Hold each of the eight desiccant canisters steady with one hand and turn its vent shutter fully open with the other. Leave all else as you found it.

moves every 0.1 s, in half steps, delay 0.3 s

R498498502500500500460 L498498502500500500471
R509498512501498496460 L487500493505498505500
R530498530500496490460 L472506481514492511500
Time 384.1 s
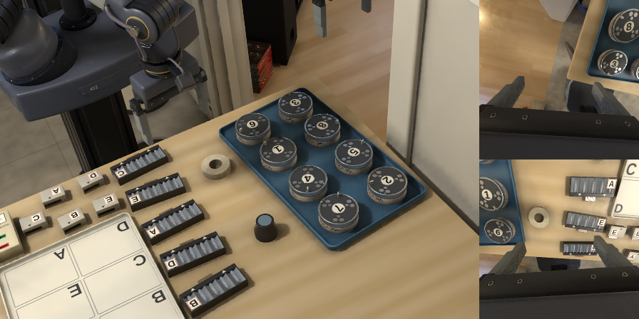C545 R453708478500600500420500440110e392612511 L535704542500600500420500440110e486613594

R553500547502494484500 L457516465521490517500
R566502560502494484460 L446526457522490519500
R575508568502494484460 L441538452522488521500
R578514573502494482460 L438548449522488521500
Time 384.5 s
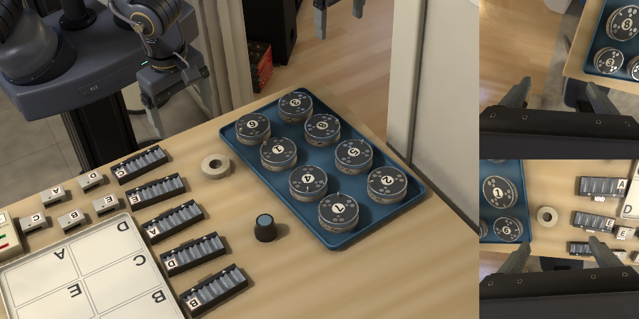C545 R458708482505600500421504439087e392612512 L531706539494600507422499437083e487614591

R576522571502494482460 L438554449522490519500
R576526573502494482463 L436560448522488519500
R567528565502494482500 L445558454522488519500
R557524554502494484500 L453552463520490519500
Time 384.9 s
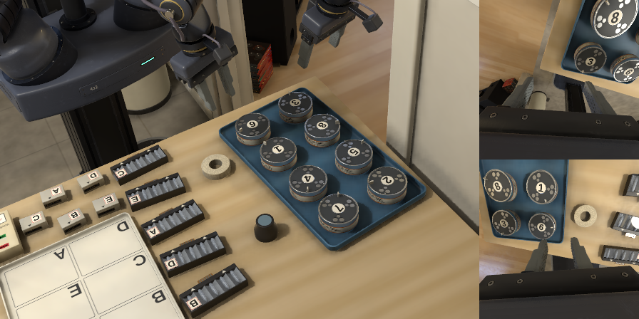C545 R472710495516599502424513436037e398614515 L520713529479596520427498432081e491623575

R537516535501496488500 L469534476513494513500
L484514490
L494500499500498502500
R496498499
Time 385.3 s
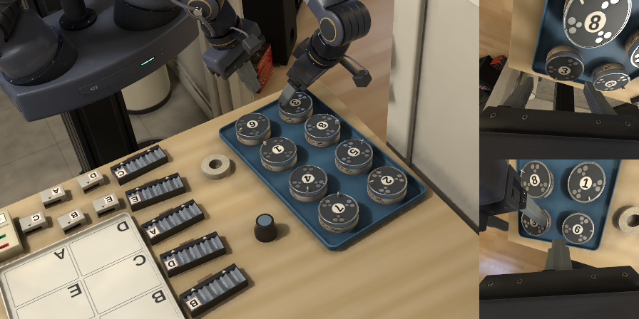C545 R489716510528596505430524432000e406618519 L507727518462586535434500425081e493639559

hold
hold
hold
R496496499 L496496501
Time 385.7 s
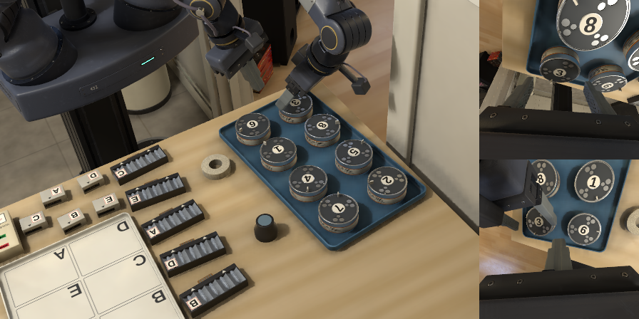C545 R490717512530595505431525432000e407618519 L507728518460585535434500424081e494642557

hold
R496498501
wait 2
R510498519499498494500 L500522502
R522500538500498490500 L500544502500500498480
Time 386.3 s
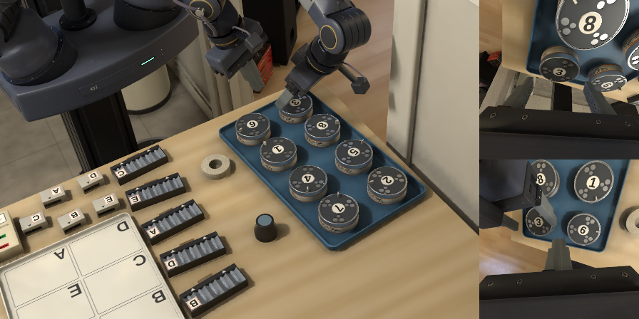C545 R489717511530595505431525432000e406618519 L506728518460585535434500424081e494642557

R524510549501496488500 L500538502
R525524553501494486500 L498522502
R542544549501496486500 L498508500500500500500
R562556541501496488500
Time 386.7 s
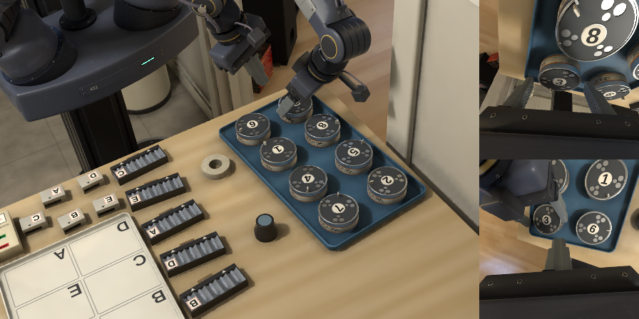C545 R493717517534594506433529431000e407618520 L507734518460585535434500425081e494644556

R554550525
R537536509 L498498502
R520518501
R506510499500500498500 L498498502500500500490
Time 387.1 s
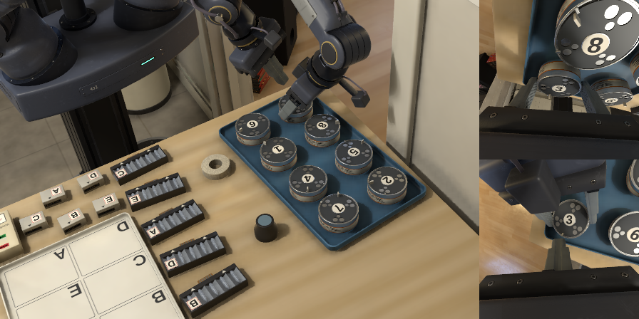C545 R502726526542591507438534429000e415624523 L507736518460585535434500425069e495646555

R490502498500492498500
R477500493500482500500
R472498487500472500500
R470498481500466500500
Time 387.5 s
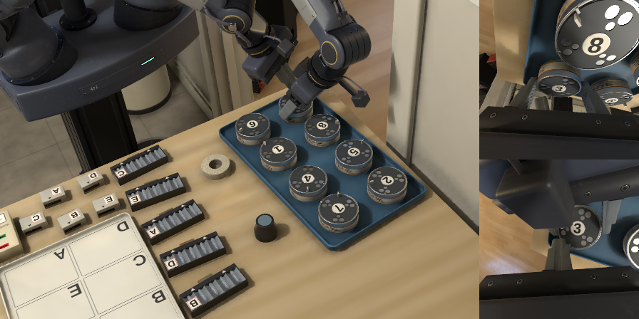C545 R507732527543590508439535429000e420630524 L507736518460585535434500425069e495646555

R475498474500464500500
R483498474500468500500
R490500481500482500500
R496500491
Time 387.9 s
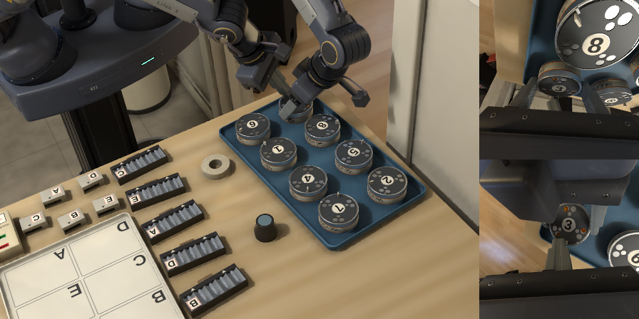C545 R502731524540590517456535417000e416631514 L507736518460585535435500424069e495646555

R496496499
R497492503498500500500 L497498503500502500512
R491480502
R486470499 L498498502500500500500
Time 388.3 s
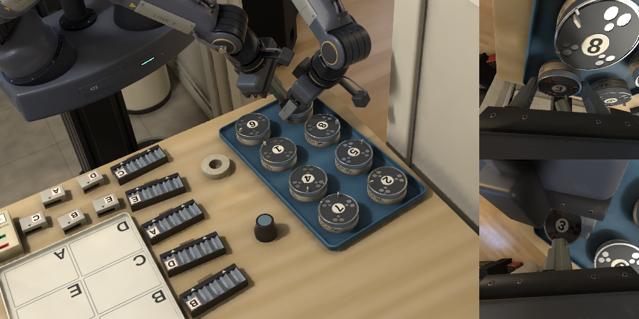C545 R501731521538590522466536413000e414634506 L507736518460585535435500424069e495646555

R490478498
hold
R498500502
hold
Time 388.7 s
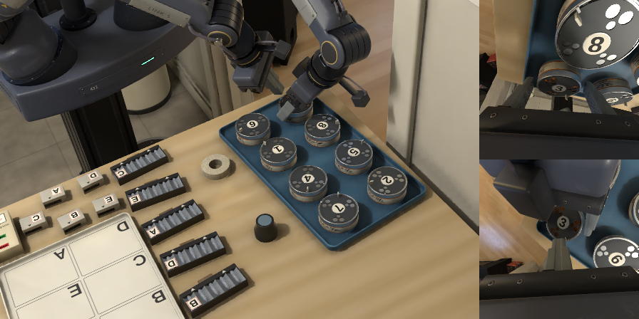C545 R499727521538590522466535413000e412631507 L507736518460585535434500425081e495646555

hold
hold
R493488484494496499500 L498462500
R489478467488492497500 L497432497500498500500
R484474453484490496500 L488444479500488498500
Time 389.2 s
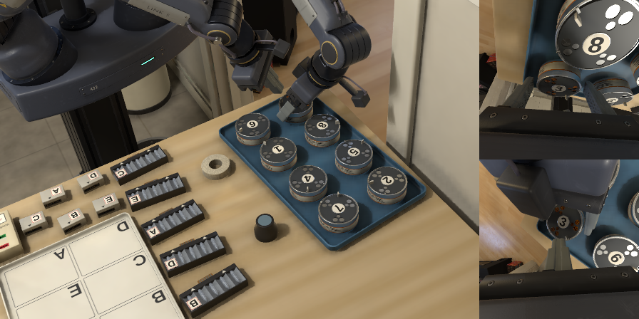C545 R499727521538590522466535413000e412630507 L507736518460585535434500425081e495646555

R482474445482490496500 L482476455500476498500
R481476438482488496500 L473492430500468500500
R481482438482488496500 L468496417498466500500
R481488440482490496500 L465502410498466500500
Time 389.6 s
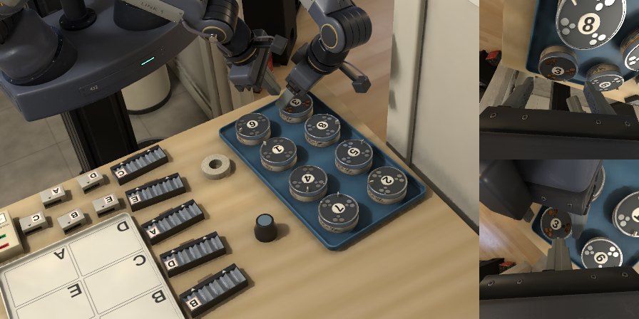C545 R497724515538591517471529409000e409628506 L506726516459585534437500422081e493642557

R482490443482490496500 L467508410498466500500
R485494449484490498500 L469512419498468500500
R489498460486492499500 L477512439498472500500
R493498478490494498500 L485508466500482500500
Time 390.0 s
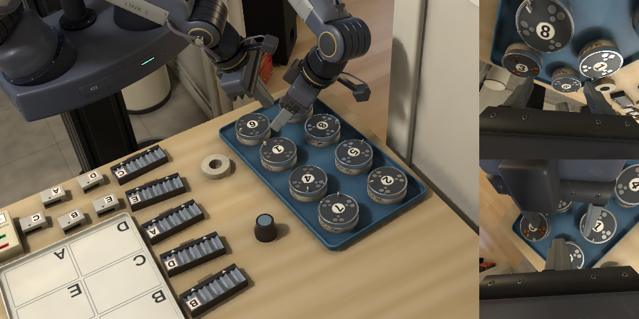C545 R494720501540591508480517404000e404625504 L500726498452585522459500409081e491649550

hold
R498498502 L498498500498498500500
hold
hold
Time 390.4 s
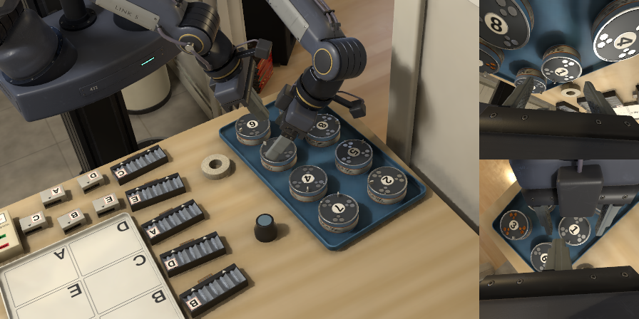C545 R492719492541591501486508401000e401624502 L496728485449585512477501403081e488657544

hold
hold
hold
R500498502 L499498504
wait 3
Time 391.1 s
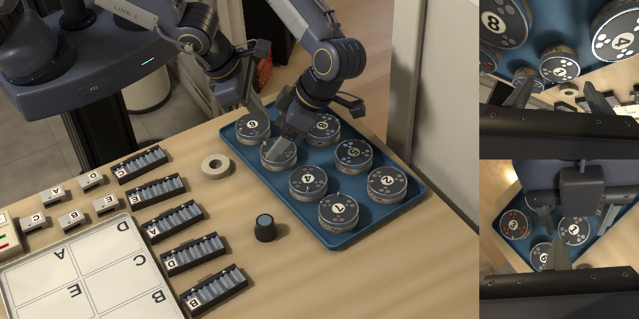C545 R492719492541591501486508401000e401624502 L496728484449585511478500402081e489656544

R484502496 L498528502
R473506492 L497554503500500500480
R481516494 L497548503
R499526504 L498524502
R510534509498500500500
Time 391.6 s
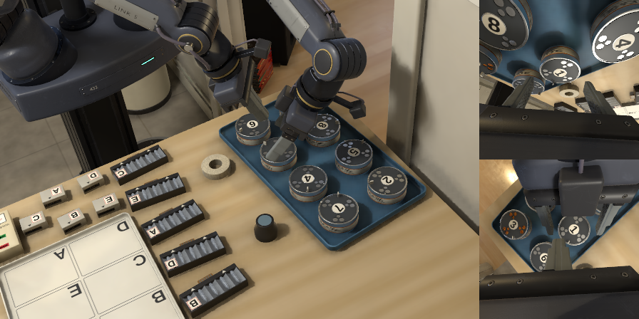C545 R491720492541591501487508401000e401624502 L496730485449585511478500402081e489657544

R517534508
R515530506 L498500502
R514528503
R508520502
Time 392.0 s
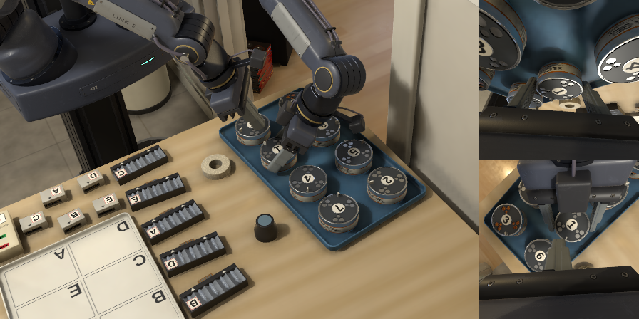C545 R490725492542591501486507401000e402626501 L496737485449585511478500402069e489661543

R502512500
R494504492500492500500
R486500482500482500500
R485498476500472500500
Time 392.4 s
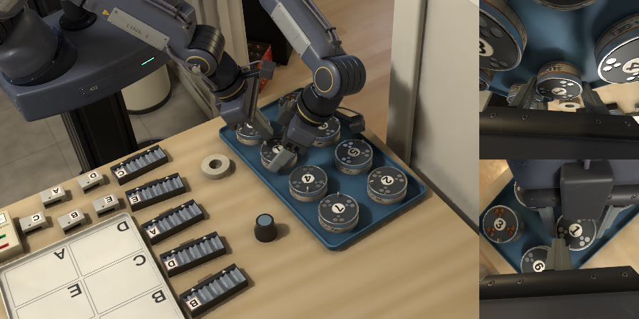C545 R493731492542591501486507401000e407630501 L496737485449585511478500402069e489661543

R490498473500466500500
R497498470500466500500
R502498474500470500500
R504498482500482498500
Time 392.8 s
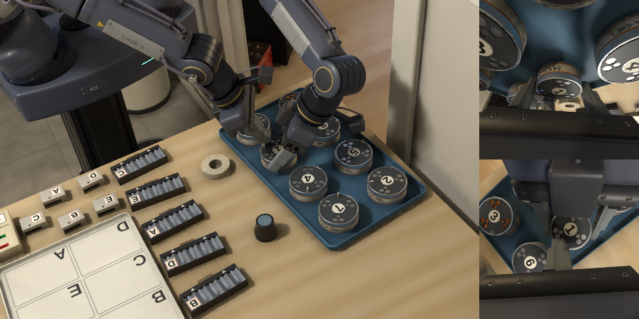C545 R491732490541591504496507400000e403633495 L496737485449585511478500402069e489661543

R502498492500494498500
R498496502
R492490506 L497500503500502498512
R487478505
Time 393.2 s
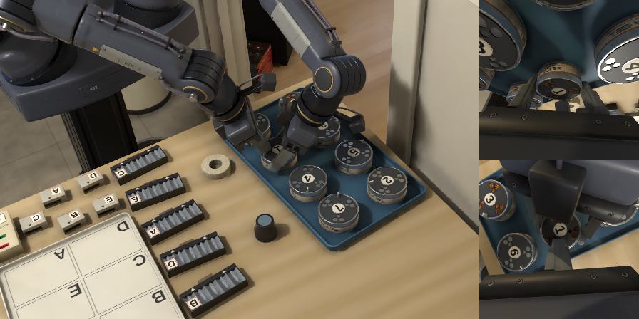C545 R491732484539591515520508402000e401640487 L496737485449585511478500402069e489661543

R485472501
R490480500 L497500503500500500500
R496492501
hold
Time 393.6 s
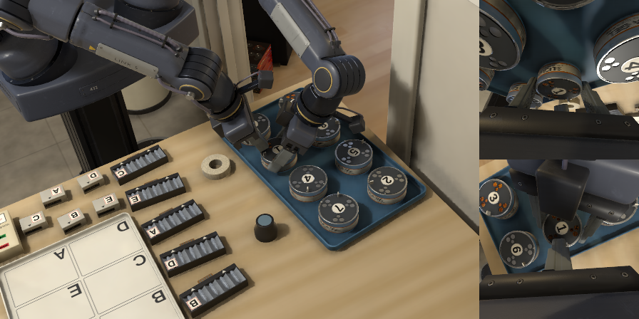C545 R490731484539591515520507402000e399638487 L496737485449586512478500402069e489661543

hold
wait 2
R491486514500490492500 L500462502
R479474528500482484500 L497430503500498500500
R469466538499478479500 L487442520499492496500
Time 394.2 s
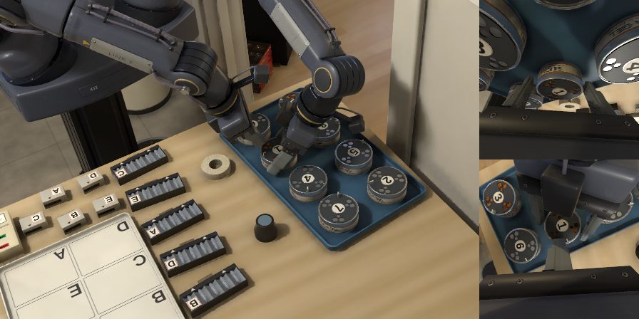C545 R489728484539591515520507402000e398637487 L496738485449585512478500402081e489661543

R465468547501476480500 L476474540499486494500
R462476551501476478500 L466488560499480494500
R462484549501478478500 L459496571499480494500
R465490543501478480500 L459502571500480492500
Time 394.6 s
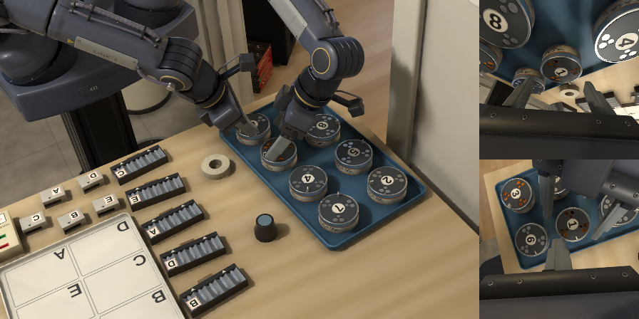C545 R485723489546587519532504405000e390633485 L495728486450586510481500402081e489652546

R473494535500478482500 L469508556499482494500
R485498519 L483508531499490496500
R496500507501496496500 L493502511
hold
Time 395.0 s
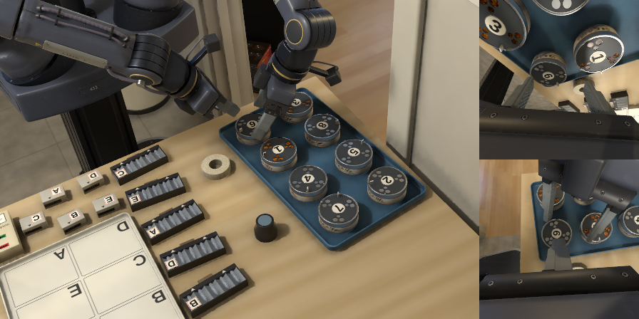C545 R478719498554579527546499411000e377633480 L488727498453588503493500400081e487632559

L500498502
L500504502
R498500500 L500526502
R496506499 L500548500502498502480
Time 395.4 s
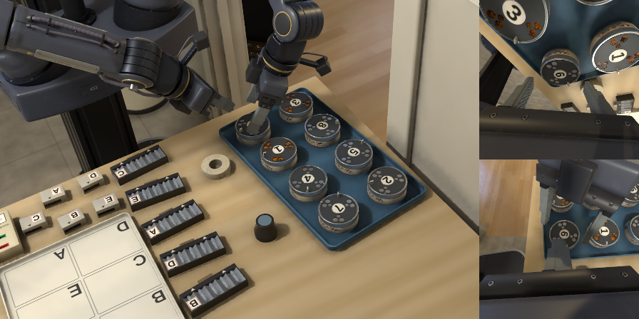C545 R476719502557575532553496415000e374635477 L485728504456590500500500400081e486628562

R496516499 L500540500
R496526499 L500522502500500500500
R496530501502500500500 L498508502
R498532502
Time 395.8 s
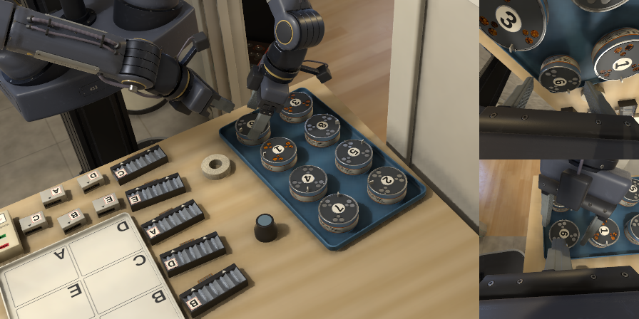C545 R475720502557575532553496415000e374636477 L485734504455589500501500400081e488632560

R509530506
R518528510
R516520510
R509512504
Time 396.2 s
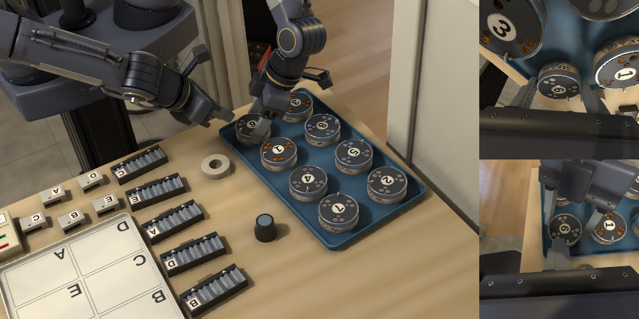C545 R475726501557575533553497415000e376640475 L485736504455589500501501400069e489633559

R509504496
R511498486
R516498485
R522498486
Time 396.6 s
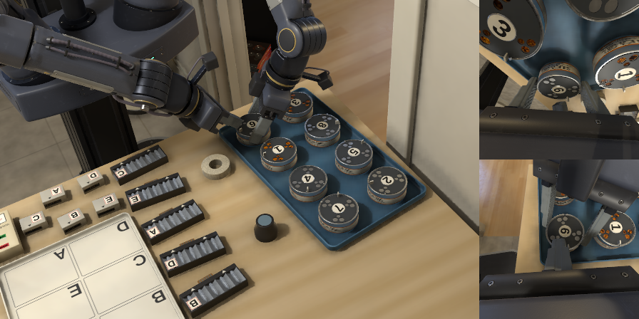C545 R478731503557575533553497415000e380643474 L485736504455589500501501400069e489633559

R524498493
R526498496
R519498498
R508498500
